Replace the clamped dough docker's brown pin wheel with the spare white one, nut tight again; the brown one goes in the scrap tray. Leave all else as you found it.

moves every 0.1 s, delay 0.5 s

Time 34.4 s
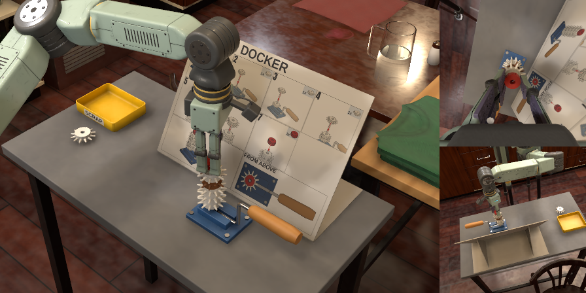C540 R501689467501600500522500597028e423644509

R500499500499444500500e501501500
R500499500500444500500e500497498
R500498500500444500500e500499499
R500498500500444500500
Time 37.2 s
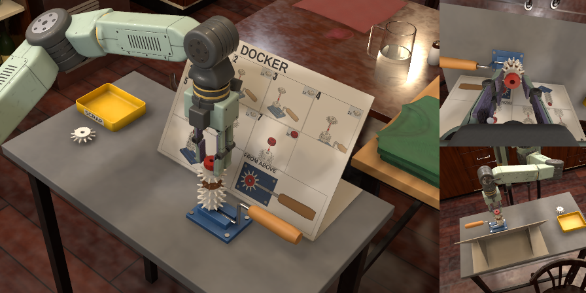C540 R501688467500600500430500571036e427653511

R500500500500557500500
R500500500500556500500e498496499
R500501500500556500500e498498500
R500500500500556499500
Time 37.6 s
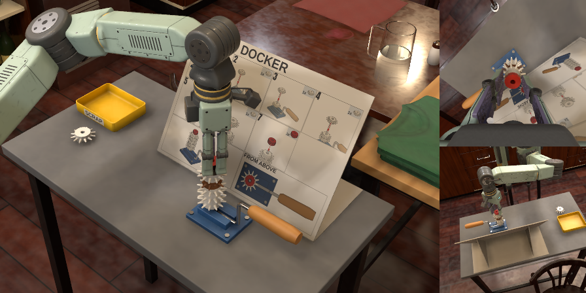C540 R501688467500600500501500600036e427654511

R500500499500556500500e500500500
R501500500500556500500
R500499500500555500500e501501500
R500500500500556500500e499498500
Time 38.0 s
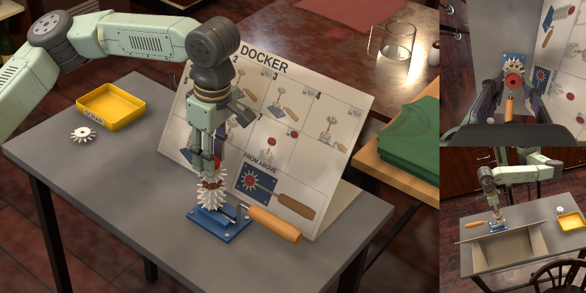C540 R501689467500600500574500568036e426652511

R500500500500556500500
R500500500500556500500e499496499
R500501500500556500500
R500500500500555500500e500500500
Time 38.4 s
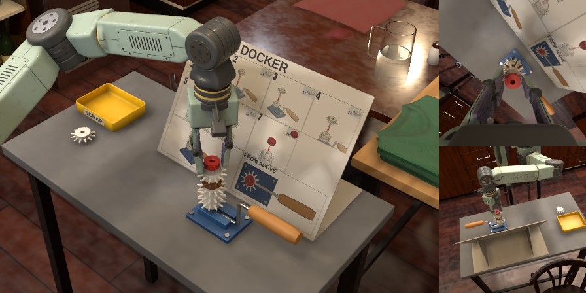C540 R501688467500600500600500504036e427653511

R500501500500555500500e500498499
R500500500500556500500
R499500500500545500500
R500500500500522500500
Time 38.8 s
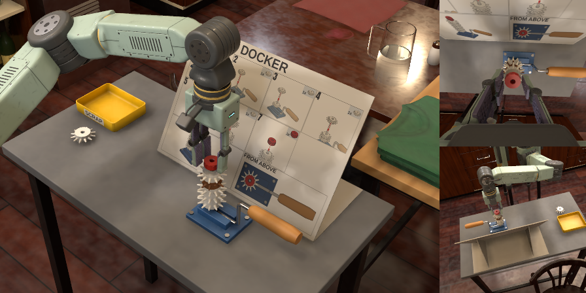C540 R501689467500600500565500424036e427653511

hold
hold
R500500500500500500487
hold
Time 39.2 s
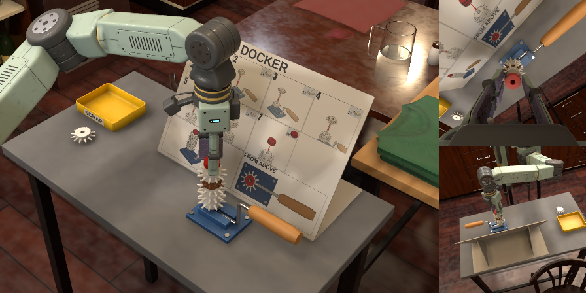C540 R501689467500600500491500400036e427654511

hold
hold
hold
hold
